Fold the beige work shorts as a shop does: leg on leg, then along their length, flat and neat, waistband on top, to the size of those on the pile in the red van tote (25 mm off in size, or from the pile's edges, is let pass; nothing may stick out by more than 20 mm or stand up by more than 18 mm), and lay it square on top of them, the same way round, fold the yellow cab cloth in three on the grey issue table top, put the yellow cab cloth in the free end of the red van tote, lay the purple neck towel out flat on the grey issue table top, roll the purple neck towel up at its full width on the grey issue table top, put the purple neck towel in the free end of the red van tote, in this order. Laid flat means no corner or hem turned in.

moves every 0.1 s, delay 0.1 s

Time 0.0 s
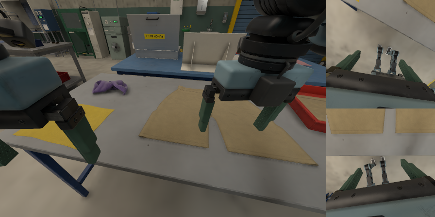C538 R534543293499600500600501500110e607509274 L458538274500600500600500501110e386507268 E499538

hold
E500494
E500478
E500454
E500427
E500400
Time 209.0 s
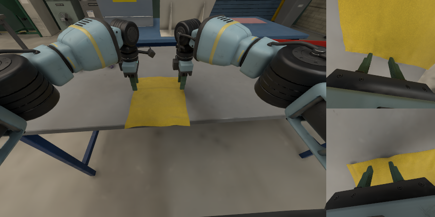C548 R522584366500600500504500400046e562532300 L467584363500600500504500400046e432534295 E497548

R500510502 L501510503
hold
L500500500
hold
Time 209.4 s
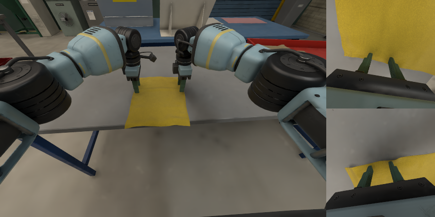C548 R522589367500600500504500400046e561534300 L468589365500600500504500400046e435536296 E497548

R500500501
R500502500 L499503499
R499505499 L499505498
R500507499 L499507498
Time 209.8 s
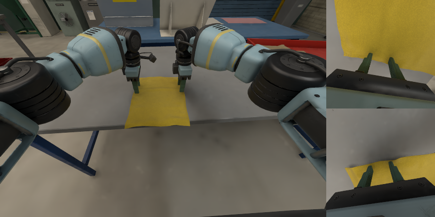C548 R522589367500600500504500400046e561534300 L467590365500600500504500400046e435536296 E497548

R500507499 L499506499
L499504499
hold
hold
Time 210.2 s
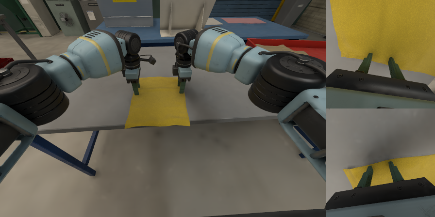C548 R522591367500600500504500400046e562535300 L467591364500600500504500400046e433538296 E497548

hold
R500503499500500500497 L500502499500500500497
R500503498
R500503497500500500497 L500502498500500500497
L501502498
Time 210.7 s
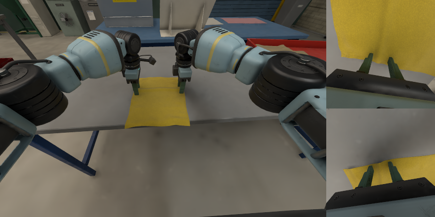C548 R522591366500600500504500400043e562535301 L467591364500600500504500400043e432538296 E497548

R500503498500500500497 L501502498500500500497
R500503498 L500502498
R501503498500501500497 L500502498500500499497
R500503497 L500502498
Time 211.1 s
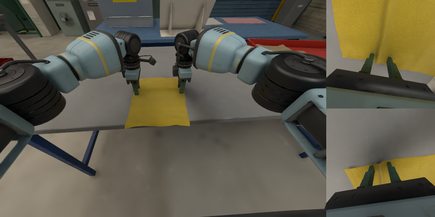C548 R522591366500600500504500400037e564535300 L467591363500600500504500400037e431538296 E497548

R500503497500500500497 L500502498500500500497
L501502498
R500503498500500500497 L501502498500500500497
R501503497 L500502498
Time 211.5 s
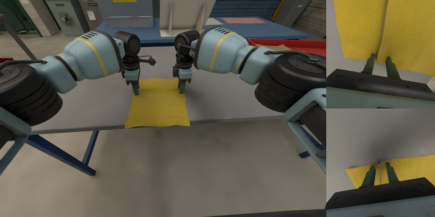C548 R522591365500600501504501400030e565535300 L467591362500600500504500400031e429538296 E497548

R501503498499500500497 L500502498500500500497
R500503498 L500502498
R500503498500500499497 L500502498500500500497
R500503497 L500502498
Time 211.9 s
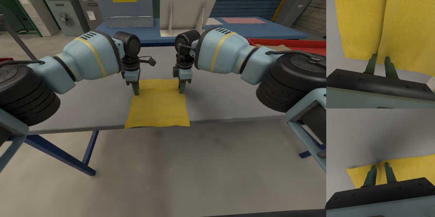C548 R522591364499600500503500400024e566535300 L467591361500600500504500400024e428538296 E497548

R500503497500500500497 L500502498500500500497
R500503497 L500502498
R500503498499500500497 L500502498499500500497e498497499
R501503498 L500502498
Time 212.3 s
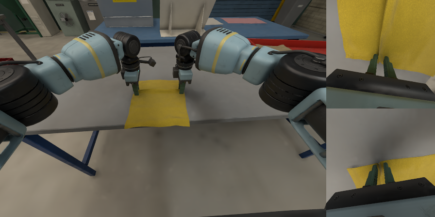C548 R522591363500600501503501400018e568535300 L467591360500600500504500400018e426538295 E497548

R501503498500500500497 L500502498500500500497
R501503497 L501502498
R500503498500500500497 L500502499500500500497
hold
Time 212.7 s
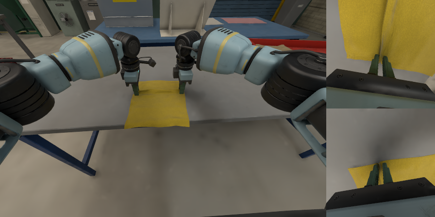C548 R522591362500600501503501400013e569534300 L467591359500600500504500400012e426537295 E497548

R500503500499500500497 L500502500500500500497
hold
R500503500500500500497
hold
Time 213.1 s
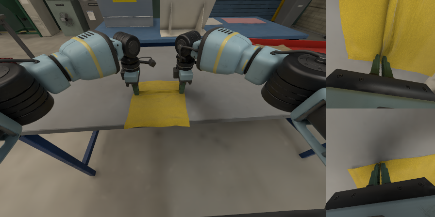C548 R522591362500600500503500400007e569534300 L467591359500600500504500400007e425537295 E497548

L500502500500500500497
hold
hold
R500503500500500499507
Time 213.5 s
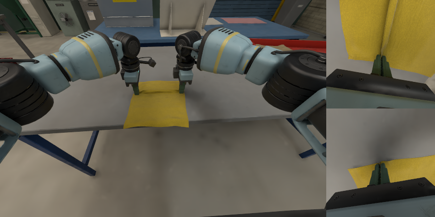C548 R522591362499600500503500400004e569534300 L468591359500600501504501400003e425537295 E497548

R500501499500500499505 L500500500
R500495497 L500493498
R501487495502500500500 L500486496502500500500
R501481493503500501500 L500482494503500500500
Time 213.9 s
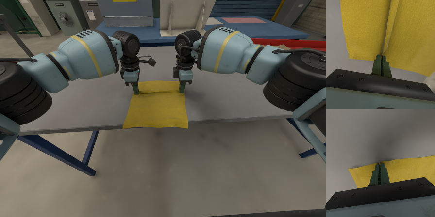C548 R522589360500600501503501400003e570534300 L467589358500600501504501400003e425536295 E497548

R501481491504500501500 L500481491504500500500
R501483489505500500500 L499482489505500500500
R501484486507500500500 L499483487507500500500
R500484483508500501500 L500486483508500500500
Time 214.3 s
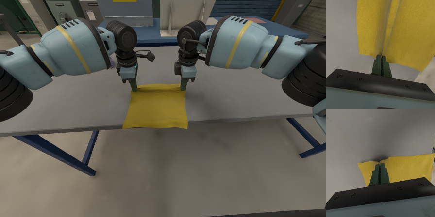C548 R523582356500600508503508400003e577529298 L467581354500600508504508400003e418532293 E497548

R500487480509500501500 L500487480509500501500e476488491
R500491479511500500500 L499491479511500501500
R500494479512500501500 L500494479512501500500
R500496479512499501500 L500496479512501500500
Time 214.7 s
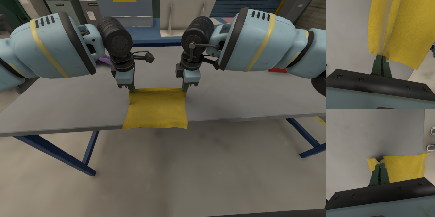C548 R522577348500597524503524403003e587525295 L467577346499597524504524403003e407528290 E497548

R500496478512499501500e518490491 L500496479512500501500
R499497478513500501500 L500497478513500501500
R499499478513500501500 L499499478513500500500
R500502479513500501500 L499502479513500500500
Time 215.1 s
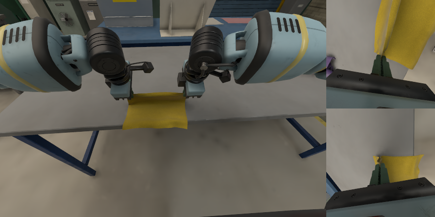C548 R522575339498591542503542409003e595521291 L467575337498591542503542409003e398527286 E497548

R501505480512500500500 L500506480512500501500
R500508481511500500500e503502499 L500508480511500501500e493501496
R499510482511500501500 L499509482511500501500
R499510484511500501500 L499510484510500500500
